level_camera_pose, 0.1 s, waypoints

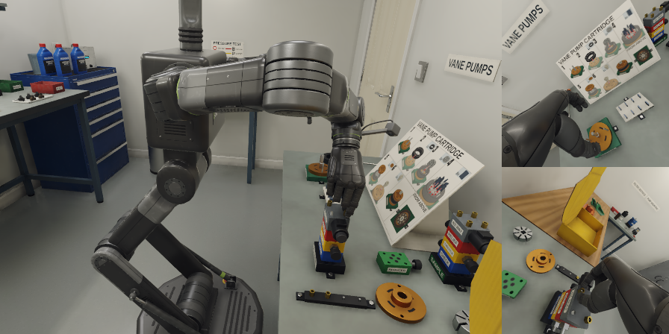R 231 359 575, 0 100 0, -14 0 -99, 2, tips 15 35 124, 16 59 126, 6 45 62, -10 43 56, -22 42 51. L 265 283 1035, 0 100 0, -99 0 11, 72, tips 15 -3 125, 23 -90 126, 6 -91 126, -10 -40 66, -22 -39 59. Base. Camera 530, 2 41 91, 100 -4 0
R558590394500600500486500401002t500500500i500500500m500500500r500500500l500500500 L566571509500600500401500511072t500500500i500500500m500500500r500500500l500500500 B500500500

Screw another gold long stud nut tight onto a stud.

R558590393500600500535500406007t500497500i499503500m500500502r500500501l501499501 L566571509500600499401500511073t500501500r500500499
